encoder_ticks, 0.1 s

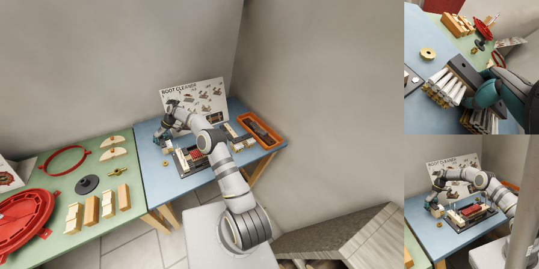R joints -5 65 26 46 15 69 -91, 559 250 44, 0 0 -100, -20 98 0, 24, tips 13 21 104, 19 57 106, 5 58 105. Torso joints 507. Base. Camera 18 141 658, 66 -16 -74, -23 -97 0
1991,2784,2338,2571,2219,2839,1017,24,13,21,104,19,57,106,5,58,105,507,0,0,2048

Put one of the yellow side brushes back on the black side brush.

2032,2606,2370,2813,2249,2764,1034,9,16,47,95,18,42,100,5,46,101,507,0,0,2048
